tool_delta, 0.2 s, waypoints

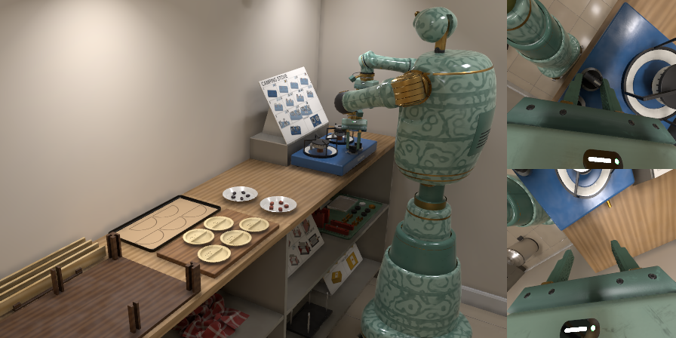R 537 635 2455, 0 100 0, -63 0 77, 69. L 443 761 2200, -9 88 -46, -98 0 19, 34. Base. Camera 1706, 0 37 93, 100 0 0

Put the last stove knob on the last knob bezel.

R501500500499500499500 L497500504500500500490 B500499500
